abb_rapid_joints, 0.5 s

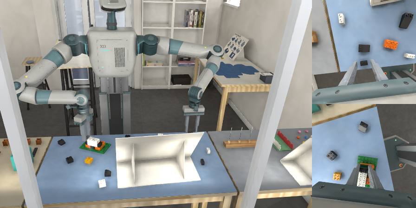R joints 59 43 -88 128 -120 89 22, 416 -172 67, -1 0 -100, -90 44 0, 31. L joints 59 84 -96 122 66 -61 44, 368 479 47, 0 -1 -100, -1 -100 1, 52. Torso joints 808. Base. Camera 1714 17 934, -88 15 -45, 15 99 3
T_ROB_R: MoveAbsJ [58.6,42.6,-88.0,128.1,-119.9,89.0,21.5], vmax, fine, tool0;
T_ROB_R: g_MoveTo 31.2;
T_ROB_L: MoveAbsJ [59.2,83.6,-96.0,121.7,65.7,-61.1,44.0], vmax, fine, tool0;
T_ROB_L: g_MoveTo 51.9;
Set_torso [808.2];
Set_base [0.0,0.0,0.0];

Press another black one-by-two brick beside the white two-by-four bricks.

T_ROB_R: MoveAbsJ [57.5,42.5,-88.6,127.0,-121.4,88.0,21.0], vmax, fine, tool0;
T_ROB_R: g_MoveTo 0.0;
T_ROB_L: MoveAbsJ [59.3,83.5,-96.0,121.7,65.7,-61.1,44.0], vmax, fine, tool0;
Set_base [0.1,0.1,0.0];
